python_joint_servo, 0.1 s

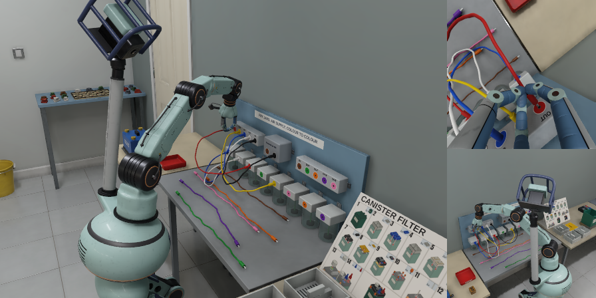R joints -30 38 53 9 71 4, 538 374 238, 2 27 -96, 92 37 12, 0, tips 0 -1 146, 10 9 145, -6 4 143. Torso joints 215. Base. Camera -397 -1257 871, 46 81 -37, 87 -49 0
arm.servo_j([-0.526, 0.669, 0.933, 0.152, 1.240, 0.076])
arm.gripper.move(0.000)
arm.move_thumb(0.000, -0.001, 0.146)
arm.move_index(0.010, 0.009, 0.145)
arm.move_middle(-0.006, 0.004, 0.143)
torso.move(0.215)
base.move(0.000, 0.000, 0.000)

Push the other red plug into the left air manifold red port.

arm.servo_j([-0.522, 0.688, 0.898, 0.151, 1.258, 0.067])
arm.gripper.move(0.057)
arm.move_thumb(0.000, 0.036, 0.109)
arm.move_index(-0.033, -0.018, 0.093)
arm.move_middle(0.032, -0.018, 0.098)
